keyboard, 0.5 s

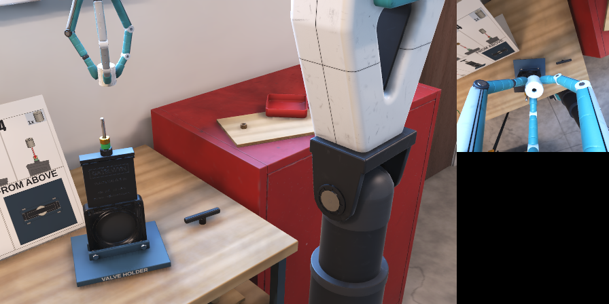R -229 330 947, 0 100 0, 97 0 -25, 26, tips 0 -18 199, 18 11 199, -17 11 199. Camera 691, 0 46 89, 100 1 0

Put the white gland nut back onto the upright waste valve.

> d1 f17 s45 q5 x15 thumb 0 -2 1 index 2 2 2 middle -3 1 1
